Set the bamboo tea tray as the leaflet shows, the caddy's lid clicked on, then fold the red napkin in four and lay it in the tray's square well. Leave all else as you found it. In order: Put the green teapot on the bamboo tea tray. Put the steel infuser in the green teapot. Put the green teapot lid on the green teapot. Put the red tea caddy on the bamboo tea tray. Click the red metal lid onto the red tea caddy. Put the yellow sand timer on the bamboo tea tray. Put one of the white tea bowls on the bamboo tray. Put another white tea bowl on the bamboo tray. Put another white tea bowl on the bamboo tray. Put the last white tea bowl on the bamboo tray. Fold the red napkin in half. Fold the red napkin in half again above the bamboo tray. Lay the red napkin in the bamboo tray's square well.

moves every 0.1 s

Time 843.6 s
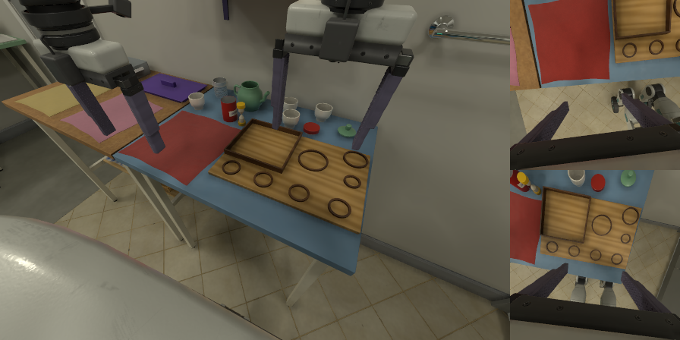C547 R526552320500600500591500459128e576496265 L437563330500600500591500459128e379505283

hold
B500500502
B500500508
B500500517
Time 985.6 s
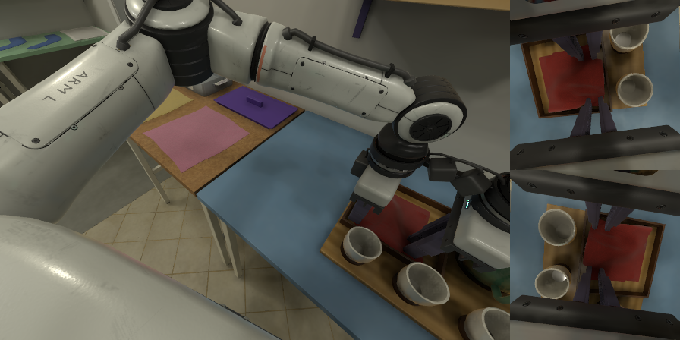C547 R578596288503599512565489575016e626521224 L557596306511599504435511425016e477514318

hold
hold
R500490500500500500510 L500491500500500500510
R500479499 L499480500e497487497
R499467496 L495467500e494480496
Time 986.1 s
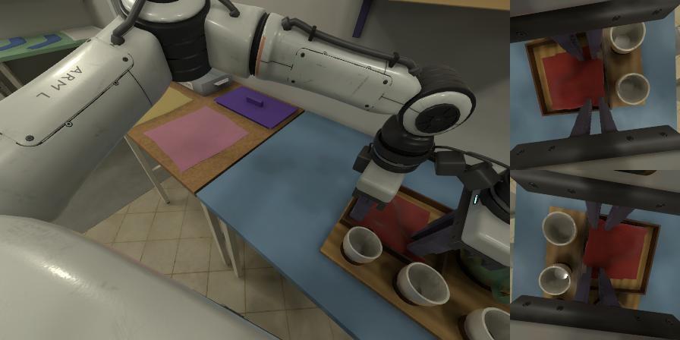C547 R578592288502599512565489575016e626520223 L557592306512599504435511425025e477512317

R499459492 L491458499500500501500
R498456487499500499500 L485455498
R497457482e497481489 L479457498500500501500
R496461477498500499500 L472461498501500501500
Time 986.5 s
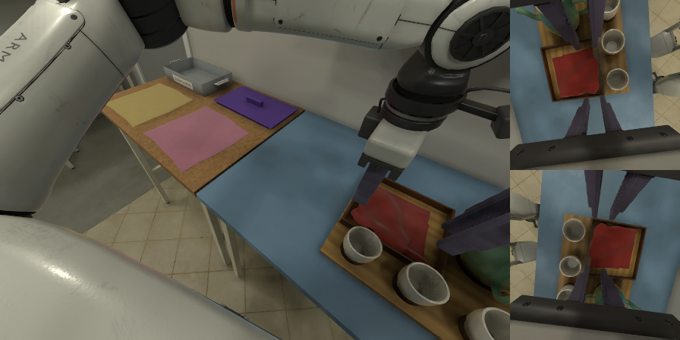C547 R577573282503599511565489575026e625512219 L551573305511599505435511425026e470502316

R495465472498500499500 L467465497501500502500e472479499
R494471469498500499500 L462471497501500503500e470480498
R493477469498500498500 L461476496501500503500
R494485474498500498500 L468484497501499502500
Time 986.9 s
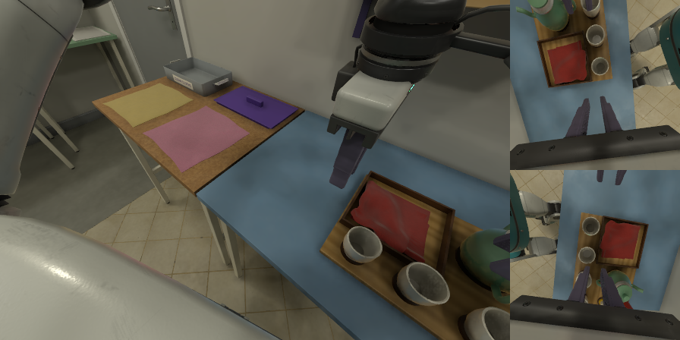C547 R574559269505599510565489575026e625507212 L534559304508599507435511425026e456494316

R496491481498501499500 L476491498
R498496490 L487496499500500502500
hold
hold
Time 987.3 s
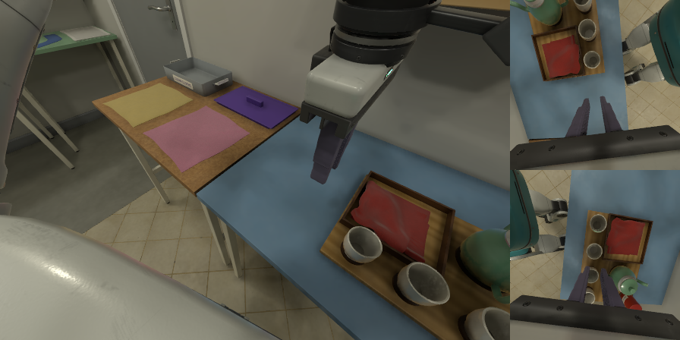C547 R573557264506599508565490575026e625506210 L528556303507599508435510425026e450493316

hold
hold
hold
hold
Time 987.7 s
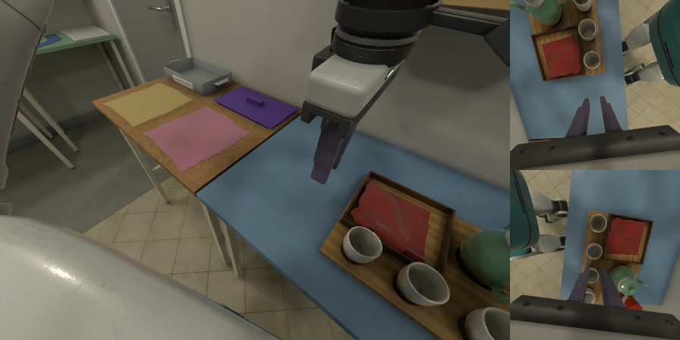C547 R573557264506599508565490575026e625506211 L528557303506600508435510425026e451493316

hold
hold
hold
hold
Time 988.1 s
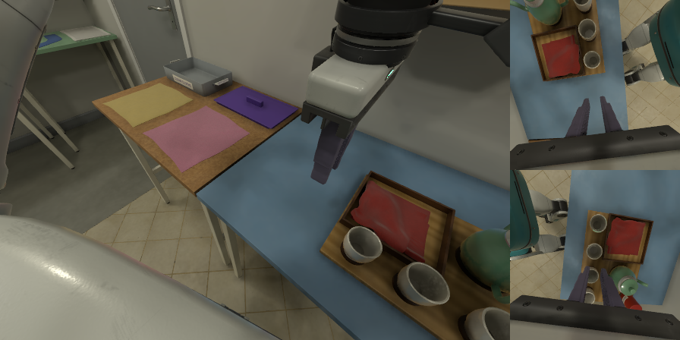C547 R573557264506599508565490575026e625506211 L528557303506600508435510425026e451493316

done
